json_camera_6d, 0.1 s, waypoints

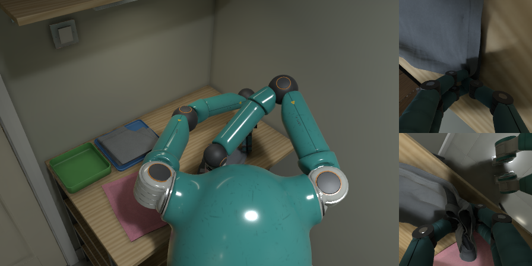R 47 206 1200, 0 59 81, -16 80 -58, 0, tips 0 -10 145, 12 4 147, -12 5 147. L 203 70 1418, 7 91 42, 14 -43 89, 0, tips 0 2 144, 12 -3 147, -12 2 145. Base. Camera 1820, 4 -74 -67
{"right": {"position": [0.047, 0.206, 1.200], "rotation": [0.987, 0.134, -0.092, -0.163, 0.799, -0.579], "gripper": 0.000, "thumb": [0.000, -0.010, 0.145], "index": [0.012, 0.004, 0.147], "middle": [-0.012, 0.005, 0.147]}, "left": {"position": [0.203, 0.070, 1.418], "rotation": [-0.987, 0.003, 0.158, 0.141, -0.425, 0.894], "gripper": 0.000, "thumb": [0.000, 0.002, 0.144], "index": [0.012, -0.003, 0.147], "middle": [-0.012, 0.002, 0.145]}, "base": [0.000, 0.000, 0.000]}

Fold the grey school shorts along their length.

{"right": {"position": [0.050, 0.193, 1.213], "rotation": [0.988, 0.130, -0.086, -0.156, 0.794, -0.588], "gripper": 0.000, "thumb": [0.000, 0.016, 0.131], "index": [0.012, -0.016, 0.136], "middle": [-0.012, -0.016, 0.136]}, "left": {"position": [0.203, 0.072, 1.419], "rotation": [-0.987, 0.004, 0.160, 0.143, -0.425, 0.894], "gripper": 0.000, "thumb": [0.000, -0.011, 0.137], "index": [0.012, 0.011, 0.140], "middle": [-0.012, 0.011, 0.140]}, "base": [0.000, 0.000, 0.000]}
